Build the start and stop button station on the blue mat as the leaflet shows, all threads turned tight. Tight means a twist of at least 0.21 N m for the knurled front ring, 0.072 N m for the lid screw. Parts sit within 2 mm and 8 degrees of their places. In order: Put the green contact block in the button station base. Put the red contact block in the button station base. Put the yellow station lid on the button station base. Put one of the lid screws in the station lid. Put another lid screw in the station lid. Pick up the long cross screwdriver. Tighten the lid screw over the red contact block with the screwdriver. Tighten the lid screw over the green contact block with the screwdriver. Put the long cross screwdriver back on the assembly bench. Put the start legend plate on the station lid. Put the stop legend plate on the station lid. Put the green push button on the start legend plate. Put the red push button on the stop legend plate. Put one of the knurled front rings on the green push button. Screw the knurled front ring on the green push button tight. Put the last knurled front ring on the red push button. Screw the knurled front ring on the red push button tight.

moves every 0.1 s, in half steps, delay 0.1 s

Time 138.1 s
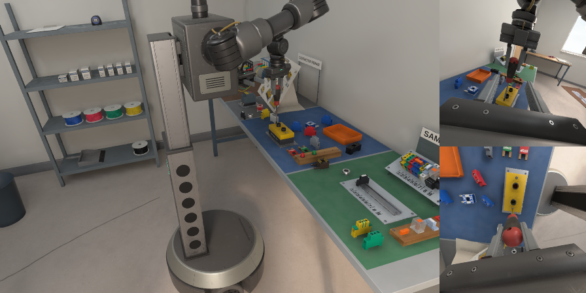C529 R560621590500600500413500450032e581525539 L542616616557506418418500443054e463575709

R502508499501620502500e513528490
R500508500500622500500e511530494
R500508500500622500500e511530494
R502508499501614502500e508528497
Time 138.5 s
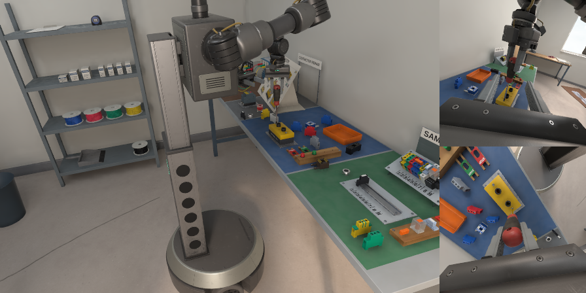C529 R560621590500600501404500527032e583529537 L542616616557506418418500443054e463575709

R502508499501578502500
R502508499501538502500
hold
hold
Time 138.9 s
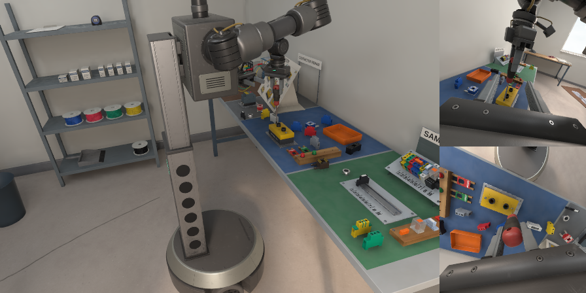C529 R560621589500600501423499564032e584531537 L542616616557506418418500443054e463575709

R500476500e492466499
R501450502500498500500e486438495
R501438502498466501500e484432495
R496458498500426500500e488452497
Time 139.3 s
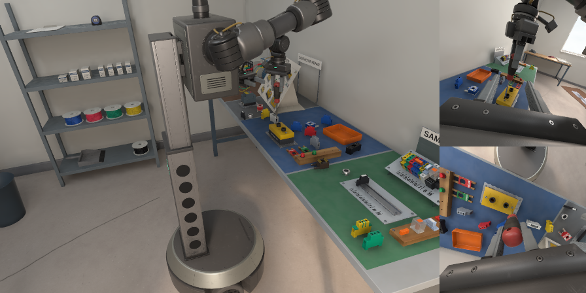C529 R561616590499600501422499563032e583527536 L543616616557506418418500443054e463575709

R498488497500398500500e490472500
R502498499500386500500e491482504
R504500499500380500500
R501500502500378500500
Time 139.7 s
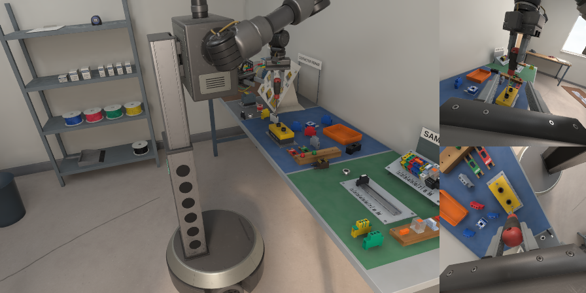C529 R560613589499600500400499499032e580519536 L542616616557506418418500443054e463575709

R499500498502378499500
R497498500502378499500
R499498498500380500500
R502500499500380500500
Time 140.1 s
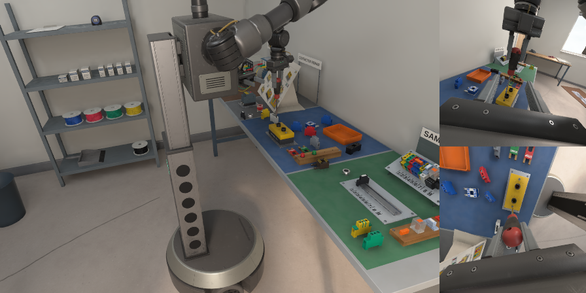C529 R560613590499600500433499425032e579516537 L542616616557506418418500443054e463575709

R503500500500378500500e483474507
R502500499502378499500
R499498498502380499500
R499498498500380500500e482474509 L501500494
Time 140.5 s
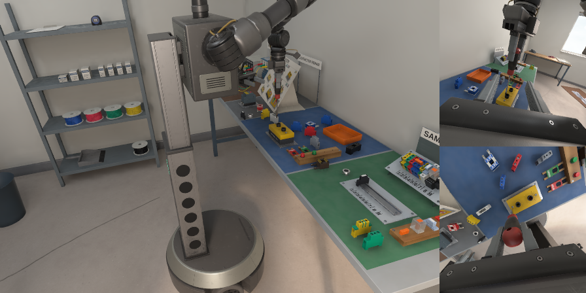C529 R561613589499600499510500400032e576511538 L542616616557506418418500443054e463575709

R500498500500380500500 L517502473
R501500502501378502500 L536504448
R500500500501380502500e480476507 L547504433
R502500499500380500500 L550504430
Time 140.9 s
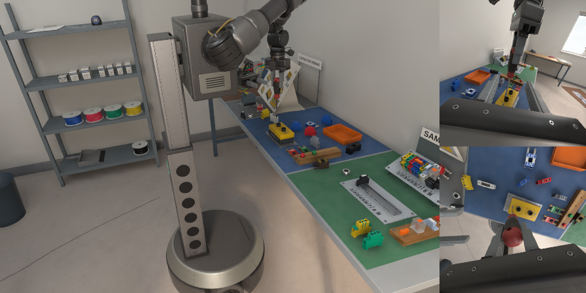C529 R560613590499600499579500439032e572507540 L546616610557505418418500443054e468579708

R502498499500378500500e488488504 L548504430
R499498498500378500500e505504496 L546504431
R500500500501380502500 L547504433
R502500499501386502500e505504496 L547504436
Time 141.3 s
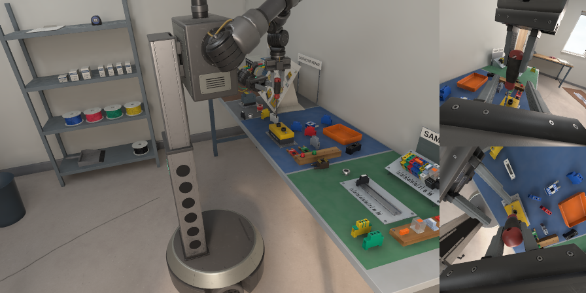C529 R560613590500600499599500517032e570505541 L556617596557505418418500443054e480590702

R502500499500424500500 L533504451
Re508508497 L519502471500500500460
L507500490500498500460
L500500497500498500460
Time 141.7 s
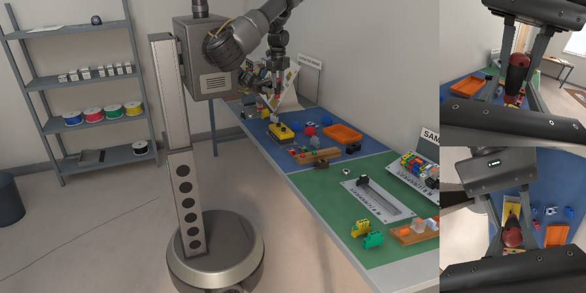C529 R561613589500600500582500557032e570505541 L562618587557505418418500443051e490597697

R500500500500500500500 L497500500500500500460
L500500500500500500467
hold
hold
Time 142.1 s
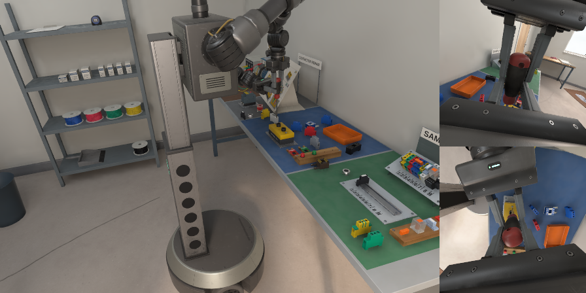C529 R561613590500600499582500557032e571506540 L562618587557505418418500443032e490598696

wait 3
L498500501
hold
hold
R499500498500500500518
hold
hold
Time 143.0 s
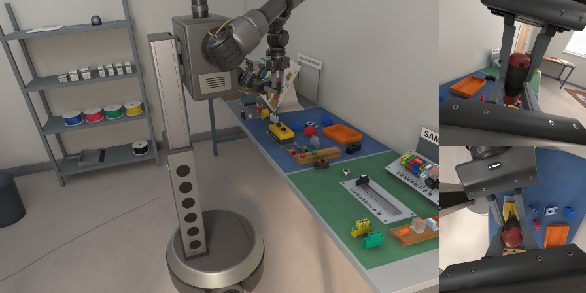C529 R560613590500600500582500557032e571506540 L562618587557506418418500443032e490598696

hold
R500498500
hold
R500480500
R500448500
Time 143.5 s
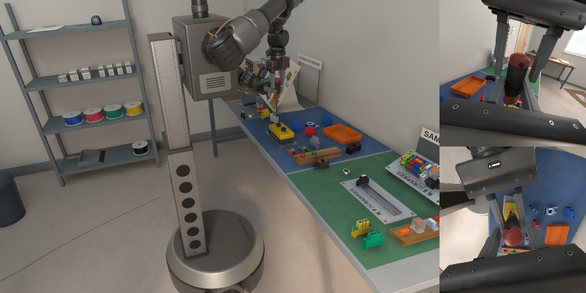C529 R561613590500600500582500557050e571506540 L562618587557505418418500443032e490598696

R502430493500506500509
R507440482500518500500
R515480464500538500500 L508506507518502494500
R530536443500562500500 L523520521549506486500e531450519
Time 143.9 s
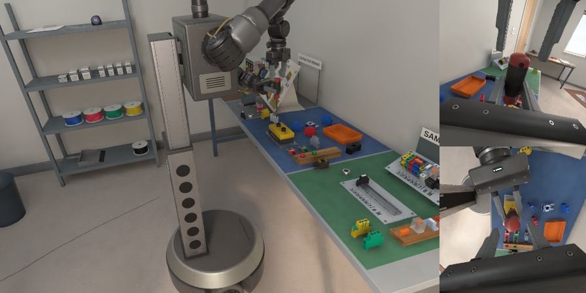C529 R561602588500600500585500553059e570498535 L562618587557505418418500443032e490598696

R538576427500580500500 L538532534572512479500e549428523
R542592419500586500500 L543542541581518478500
R539590419500586500500e556568448 L541552542582524479500
R538590420500588500500e552570446 L539558543582530479500
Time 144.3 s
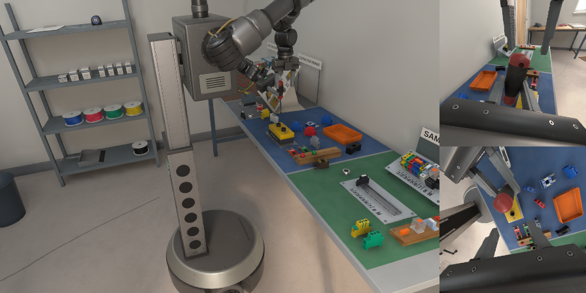C529 R568613576500600500600500507059e580507526 L568623593554531422416531455032e498587700

R536588421500588500500e549572442 L537562543579536482500
R536590421500588500500e547576436 L538562544578540485500
R539590421500586500500e542584432 L538560544574546490500
R541590420500586500500e540600416 L536554545571550492500
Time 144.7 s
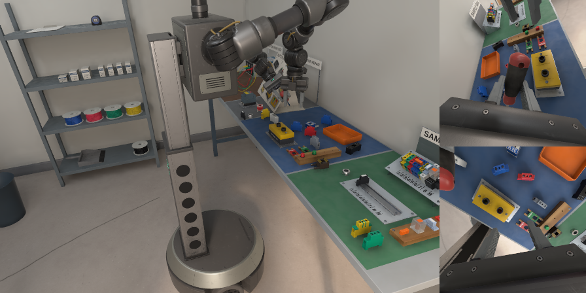C529 R575631560499600500586500449059e590522515 L575635602543564437417556500032e513576697

R539590421499588498500e534608408 L534550547569554496500
R535592422499588498500e523616406 L534548547567558500500
R529584439499570498500e512594432 L534546547564562505500
R517576463500540500500e503570460 L533546548560564510500e558470447
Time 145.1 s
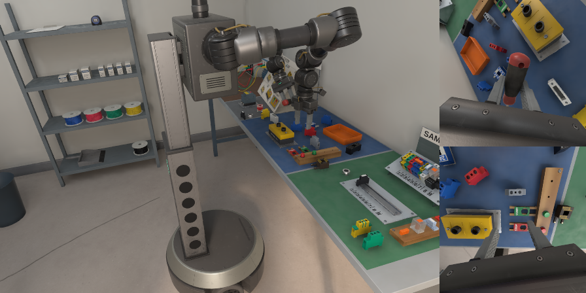C529 R583649545499600500543500409059e596542498 L582646611527588460430546554032e531565687

R506552485 L532544546555566514500e590462396
R500526497 L530546547553568521500
L529550539543556518500
L515568524526534511500
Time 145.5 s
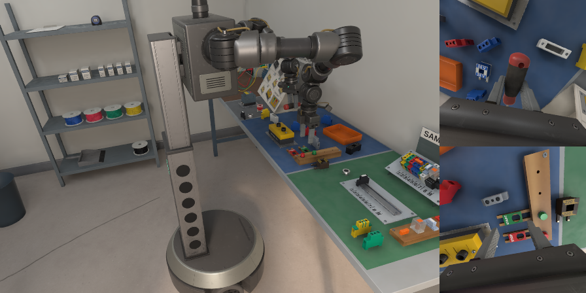C529 R585660540499600500526500403059e596553493 L589655621507599489461513591032e548557668

L504582509511514504500
L501586504
L498572501
L497546500
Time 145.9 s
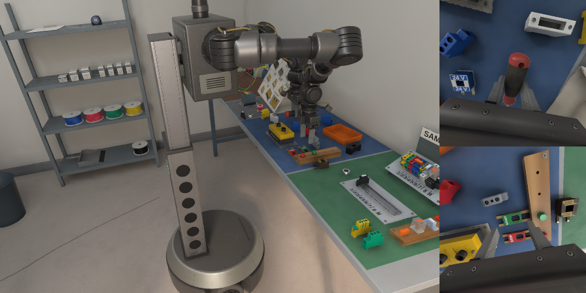C529 R585660539499600500526500403059e596552493 L592669624500600500476500597032e553565656

L498520497500500500516
hold
hold
L500500500
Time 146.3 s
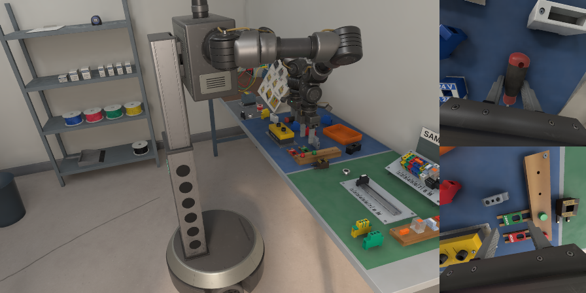C529 R585660539499600500526500403059e596552493 L591675624500600500476500597043e553569655

hold
L500500500
hold
hold
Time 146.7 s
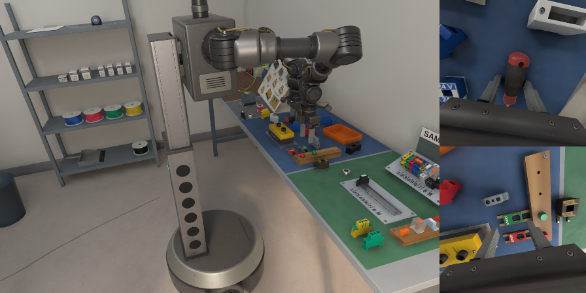C529 R585660540499600500526500403059e596552493 L591675624500600500476500597048e553569654

R500524500e498532494 L500466500
R500546500e496558491 L498432501
R497562500 L497410502
R499558498 L482416506500500500493
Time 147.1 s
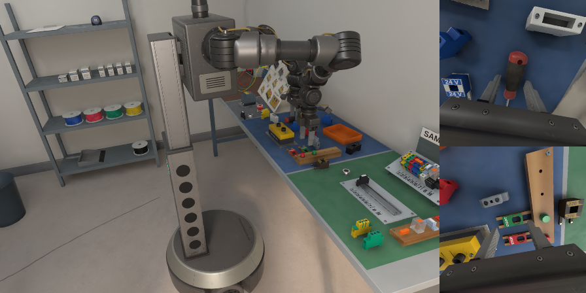C529 R585665540499600500526500403059e596558492 L591669624500600500475500597048e553565657

R499544498 L455430521500492500500
R498526501500500497460 L423450537500486500500e464458572
R498510501500500497460 L400476547500482500500e451478581
R498502501500500500460 L389490552500480500500
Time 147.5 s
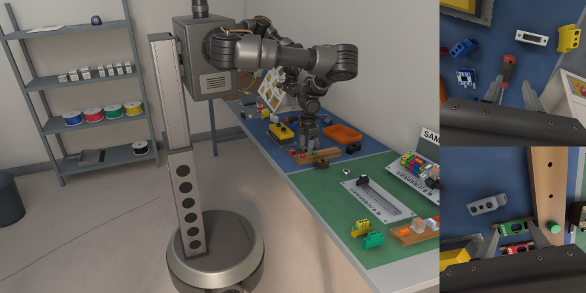C529 R585674539499600500526500403059e595566493 L584655627501600500471500596041e549555667

R500502500500500500490 L386502552500480503500
R500502500500500500490 L388500550500480503500
R500502500500500500490 L388502550500480503500
L388500550500480500500
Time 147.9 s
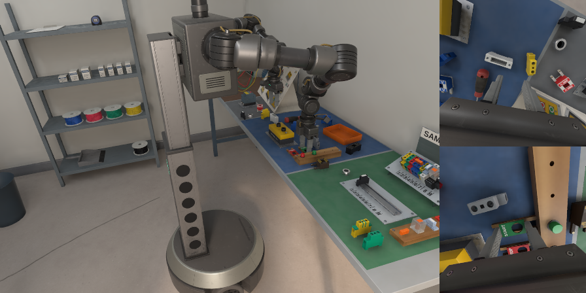C529 R585674540500600500526500404049e595566493 L562654638501600500459500591041e536554684

L386502552500480500500e419502565
L392506550500480500500
L419522538500484503500
L449538522
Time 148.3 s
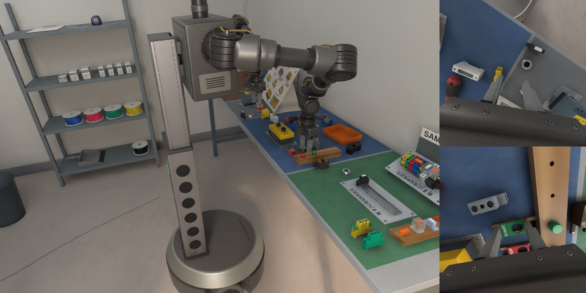C529 R585674540500600500526500404049e595566493 L539654648501600500446500584041e520555697

L477532509501496502500
L492514503
L500502500500500500500
hold
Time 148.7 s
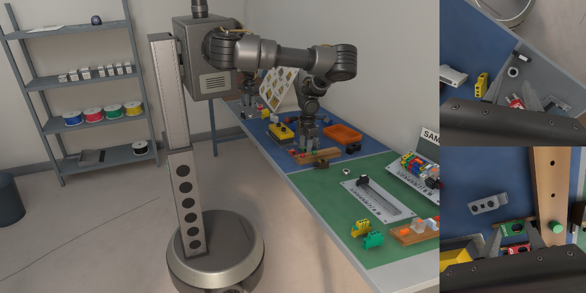C529 R585674540500600500526500403049e595566493 L533660651500600500443500582041e515559700

hold
hold
hold
L502500499
L503500498
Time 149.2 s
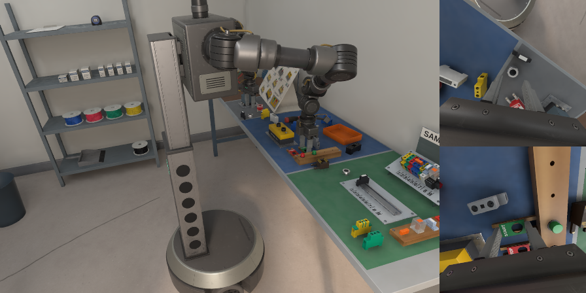C529 R585674540500600500526500404049e595566493 L533660651500600500443500582041e514559700

hold
hold
hold
R502468499
R500434500
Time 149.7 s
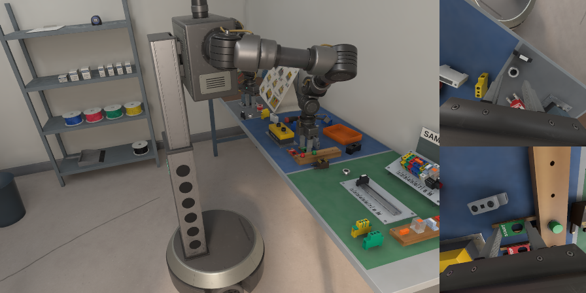C529 R585674540500600500526500404049e595566493 L533660651500600500443500582041e515559700

R499412508
R490416517500506500500
R482436536498532501500e503458530
R474458552498560501500e500478550
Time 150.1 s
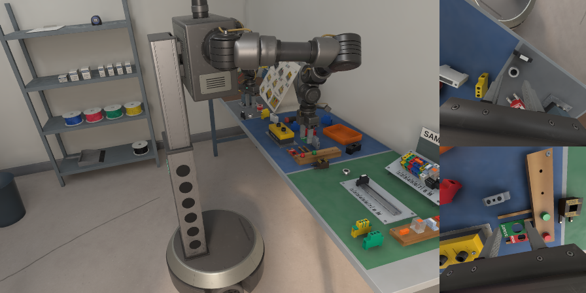C529 R584659541500600500525500403049e596556492 L533660651500600500443500582041e515559700

R468478568500580500500e496500568
R464490576500584500500e493510575
R462494583500586500500e490518577
R460494584500586500500e485520581
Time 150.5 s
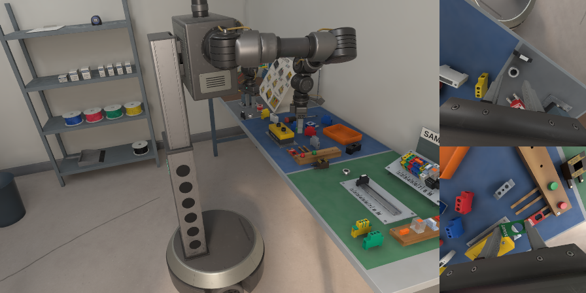C529 R579654553500600500478500402049e596554503 L533660651500600500443500582041e515559700

R460494584500586500500e481518581
R457496584500586500500e476516585
R460496584500586500500e473500585
R462498580500584500500e471500579
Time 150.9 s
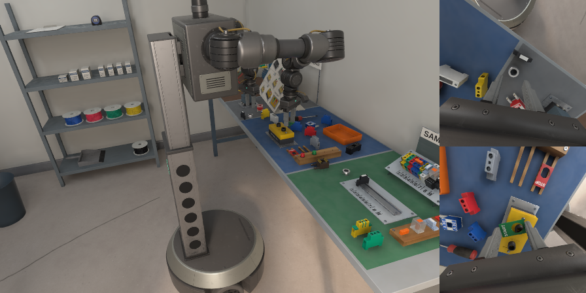C529 R571652570500600500428500431049e592557520 L533660651500600500443500582041e515559700

R470514564500566500500e472514566
R478528544500546500500
R490526520500524500500
hold
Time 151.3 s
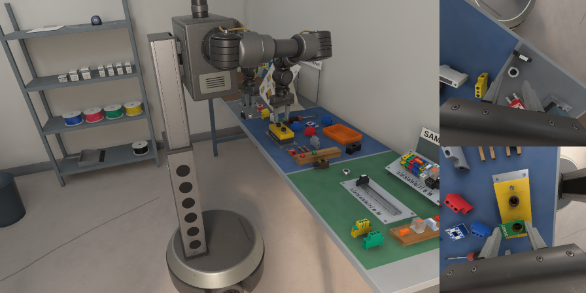C529 R564655583500600499405499470049e587560533 L533660651500600500443500582041e515559700

hold
R499498498
hold
R500504500502500499500
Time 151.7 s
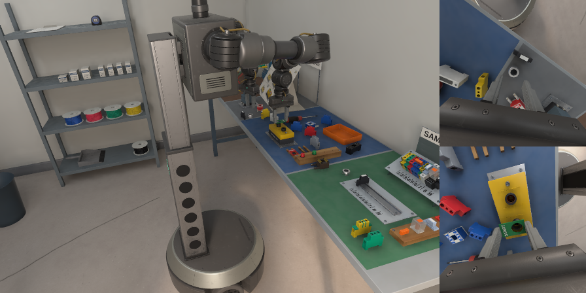C529 R564656584500600500403500474049e586561534 L533660651500600500443500582041e515559700

R500512500503500500500
R499516498
R500514497
R500510497
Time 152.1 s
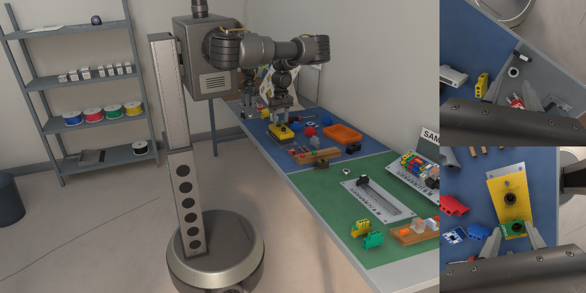C529 R564658584499600501403500474049e586563533 L533660651500600500443500582041e515559700

R500506500
hold
hold
hold
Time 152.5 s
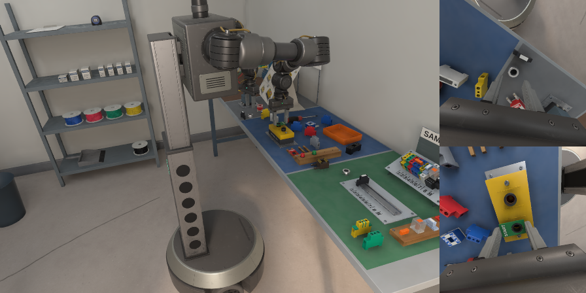C529 R564659584499600501403500474049e586564533 L533660651500600500443500582041e515559700

R500508497
R499514496
R499514496
R500508497
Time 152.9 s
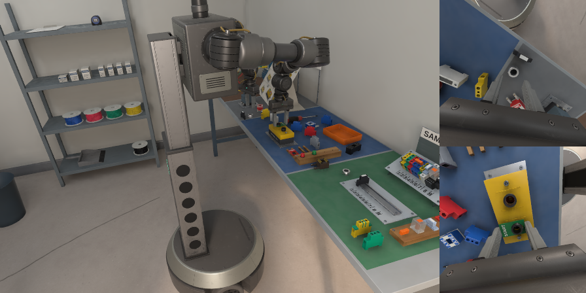C529 R564661583500600501403500474049e586565533 L533660651500600500443500582041e515559700

R500506500
R500502503
R498502504
R499502506
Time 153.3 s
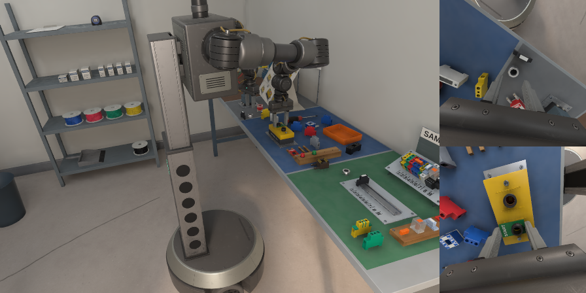C529 R564662584500600501403500474049e586566533 L533660651500600500443500582041e515559700

R500502500
R499502498
R499502498
hold
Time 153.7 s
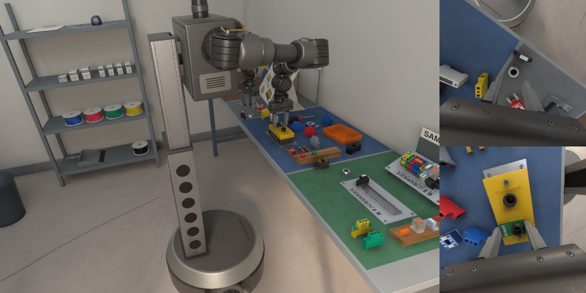C529 R564662584500600501403500474049e585566533 L533660651500600500443500582041e515559700

hold
R502502499500500500510
hold
hold
hold
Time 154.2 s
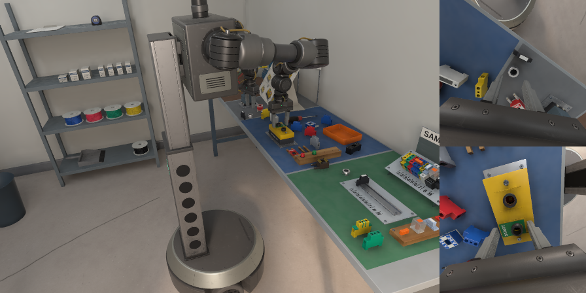C529 R564662584500600501403500474059e585566533 L533660651500600500443500582041e515559700

R499486496500496500500
R500456487500492500500
R505446469500474500500
R509462441500446500500
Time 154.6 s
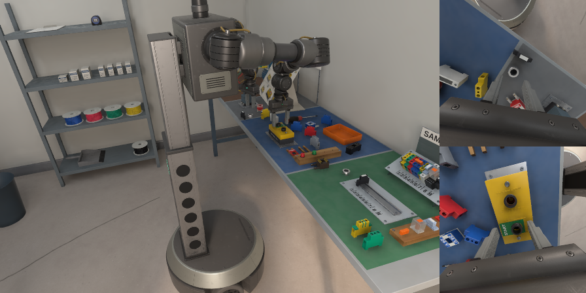C529 R564659583500600501404500471059e586564532 L533660651500600500443500582041e515559700

R511486420500424500500e528466440
R513498410500416500500
R514500408500414500500
R512500409500414500500
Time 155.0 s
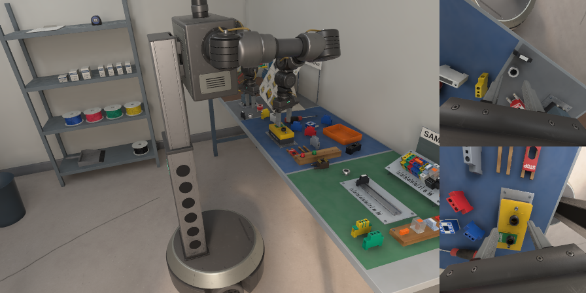C529 R566654569500600501426500433059e592556522 L533660651500600500443500582041e515559700

R512500409500414500500
R511500410500416500500
R513502410499414498500e511480427
R513504413499414498500
